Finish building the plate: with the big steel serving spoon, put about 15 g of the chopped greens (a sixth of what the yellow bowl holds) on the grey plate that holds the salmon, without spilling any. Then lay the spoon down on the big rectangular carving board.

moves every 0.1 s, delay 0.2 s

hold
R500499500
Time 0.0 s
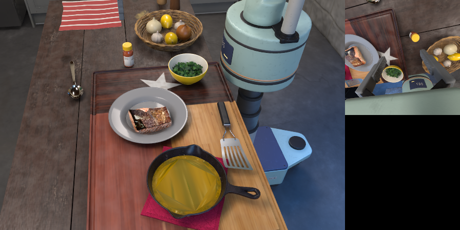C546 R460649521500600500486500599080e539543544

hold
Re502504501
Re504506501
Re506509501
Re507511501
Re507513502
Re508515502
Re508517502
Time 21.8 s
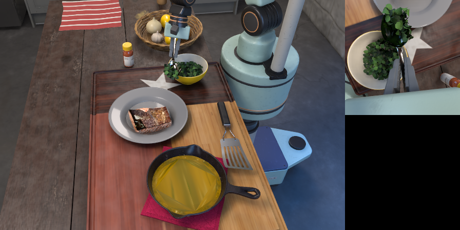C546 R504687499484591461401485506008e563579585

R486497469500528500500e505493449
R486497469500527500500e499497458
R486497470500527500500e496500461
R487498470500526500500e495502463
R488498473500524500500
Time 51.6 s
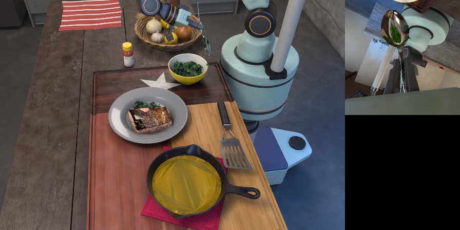C546 R538666523588546508465553577008e546583562

R498501501497500498500
R490506503488500494500e478517524
R484511505480500491500
R485514506481500492500
R493513505487500495500
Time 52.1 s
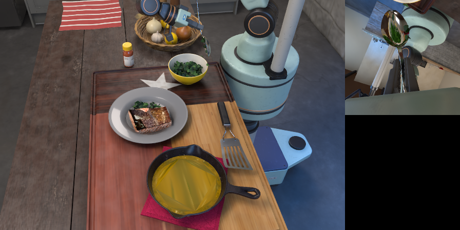C546 R537667523589545507466557575008e542585568

R505509505
R512505506498500499500
R516502508
R517499507
R514496506499500500500
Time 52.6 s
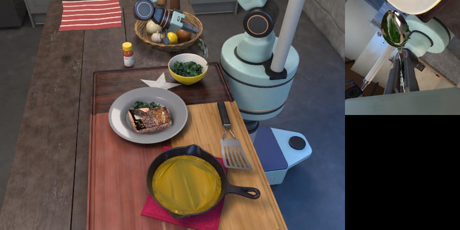C546 R535672525592539500470571564008e536591575

R508495504495500499500
R498499502485500496500
R489507500474499494500
R481516499466499492500
R480521499466499492500
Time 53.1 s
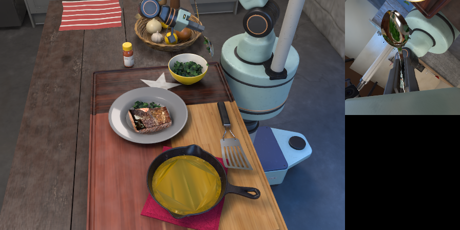C546 R540671527593538498471575560008e539589576

R486521499475500494500
R495518500485500496500
R506511503e494512512
R513505505497500500500e503502509
R517501507
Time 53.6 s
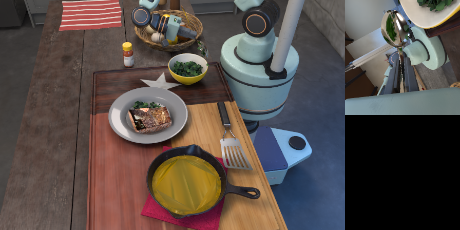C546 R533678527595526486478594526008e528603587

R517499506
R514496505499500500500
R510495502494501501500
R504500495484505502500
R498508489473508504500
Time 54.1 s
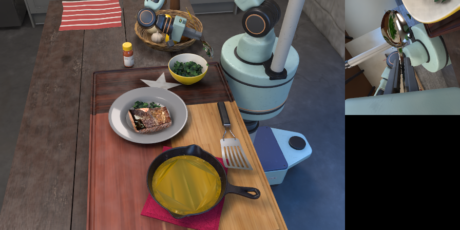C546 R539679529595526485478595524008e530602590

R493516484463511505500
R492521483460511506500
R493523485467510505500
R496521490477507504500
R502516495
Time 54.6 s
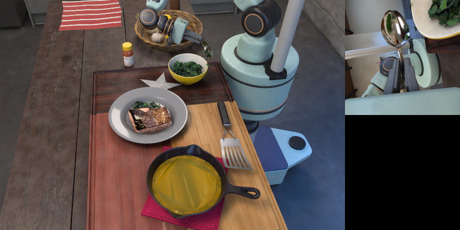C546 R539682526592524470474597497008e530609601

R510509500
R516504503498501501500
R518501504
R517498504
R515494503
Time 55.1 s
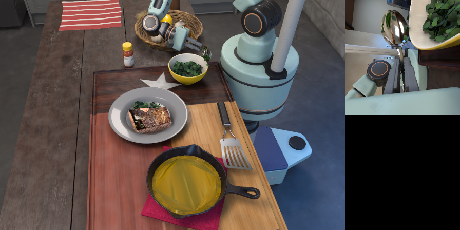C546 R539688523588518457469591474008e528617609

R509491502
R504489501501500501500
R496489500502500504500
R488490500504501510500e515478494
R479490499507502518500e524466488
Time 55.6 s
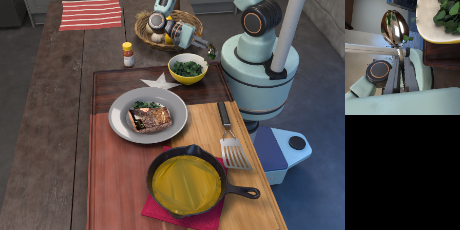C546 R545687524588519457468591474008e532614610

R473489498509502526500
R472490496509501533500
R473490493508499539500
R474491491507498543500
R474490489507497545500
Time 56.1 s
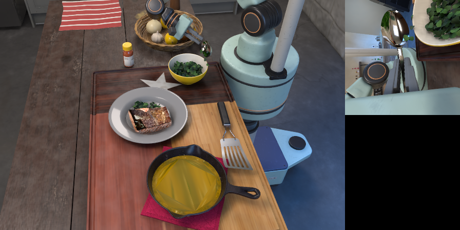C546 R537683524579545458445582484008e542600604

R473489489507497546500e576449455
R473489490506497544500e573460461
R477490492505497537500e561472470
R482492494504498528500
R489495496
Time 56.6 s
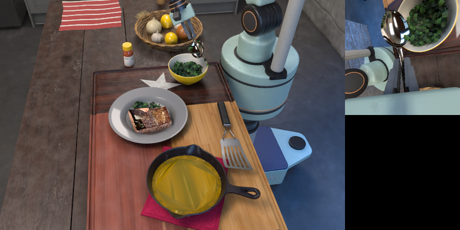C546 R527679521544584467410542488008e568578587

R495497498501499508500
hold
hold
hold
hold
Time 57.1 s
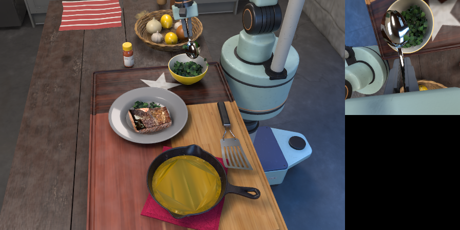C546 R521677519517595473402513487008e580574582

hold
R503502501499501494500
R505504502498502487500
R508507503496503478500e457517520
R510510504495504470500e441528532
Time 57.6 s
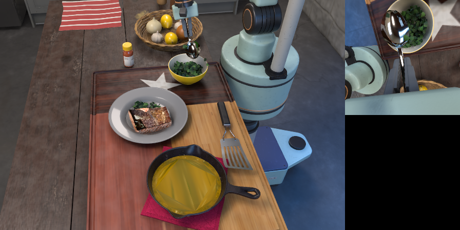C546 R522677519517595472402514487008e579574582

R513512505494505464500e430538539
R513513505494505461500e427546538
R514512505494505459500
R512510506494505459500
R511509506493505459500
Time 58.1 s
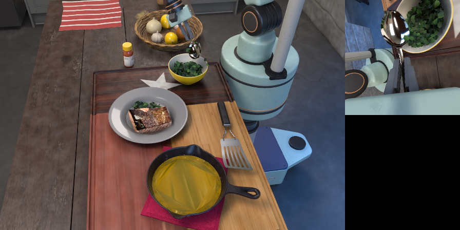C546 R526681520550578463414550490008e558585594

R510508506493505460500
R509509505494505466500
R508510505496503473500
R509510505498502484500
R510508506499501492500
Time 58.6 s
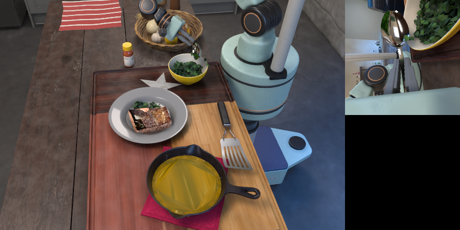C546 R530685522580537452452587487008e535607606

R511505507
R512502507
R512501507
R511500506
R510500506
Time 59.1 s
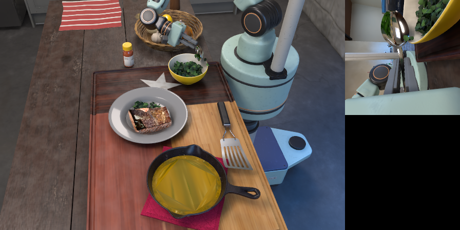C546 R534688525583524450465593486008e532614610

R508500505
R505500503
hold
hold
hold
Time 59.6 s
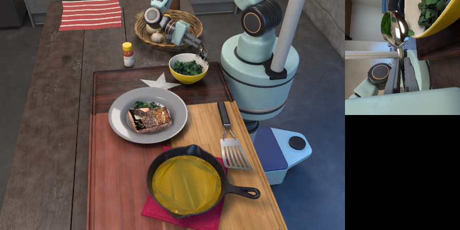C546 R537688527583524450465592486008e534613612

hold
hold
hold
hold
hold
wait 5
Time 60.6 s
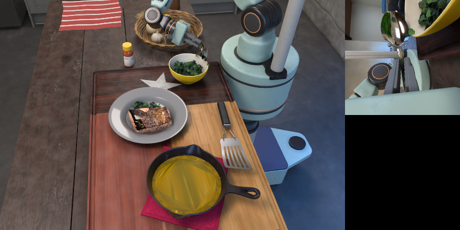C546 R538688527583524450465592486008e534613612

hold
hold
hold
hold
hold
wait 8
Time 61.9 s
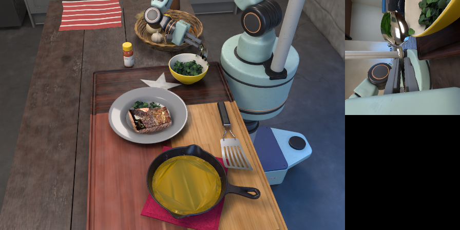C546 R538688527583524450465592486008e534613612

hold
hold
hold
hold
hold
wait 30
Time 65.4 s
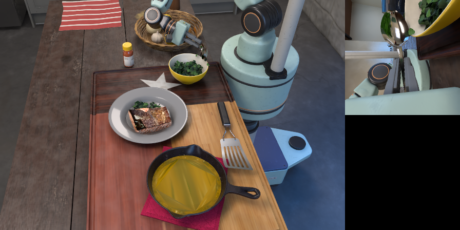C546 R538688527583524450465592486008e534613612

hold
hold
hold
hold
hold
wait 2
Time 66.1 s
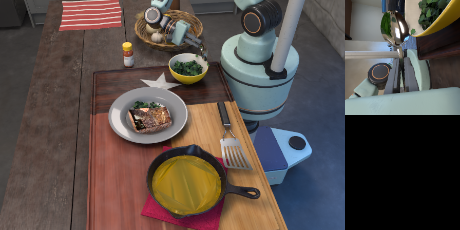C546 R538688527583524450465592486008e534613612

R501499500
R501498500
R501497500
R500495500
R500491500500500501500
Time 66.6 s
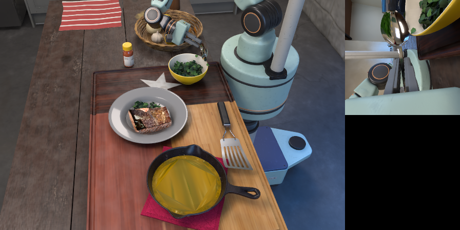C546 R538687527583524450465592486008e535612612

R499489498501499504500
R496490495502498512500
R493494490505497522500
R490497486507495530500
R487500484508495536500
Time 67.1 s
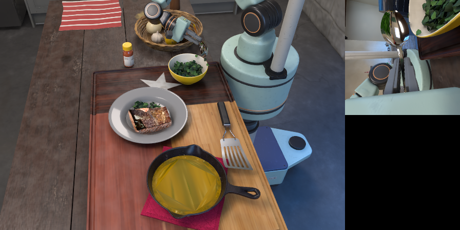C546 R537684526582531451458590487008e537608610

R484501483509494539500
R482501483509494540500e547451460
R481500483509494540500e552453457
R481499483509494540500e557456453
R480498484509494540500e563459448
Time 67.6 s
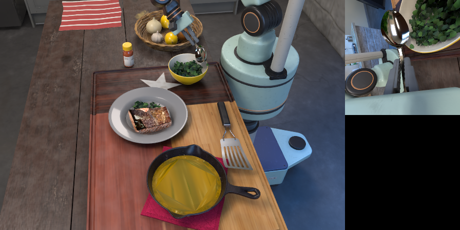C546 R532684520562568462424565492008e551589596

R480496484509494539500e566464445
R482496486508495533500
R486497489506496526500
hold
R496499497
